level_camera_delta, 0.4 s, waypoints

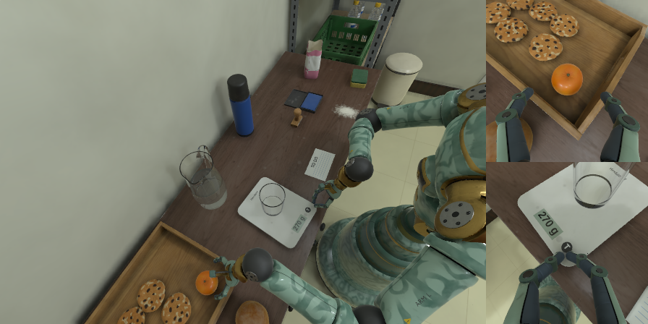R 145 697 291, -59 78 -19, -31 0 95, 1, tips 0 -8 97, 0 4 97. L -148 658 77, -67 74 -6, -9 0 100, 74, tips 0 43 96, 0 -42 97. Camera 757, -10 83 55, 99 12 0

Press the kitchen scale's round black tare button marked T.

R488519496500500500499t500512495i500486492 L500500500500500500499t500500499i500499499
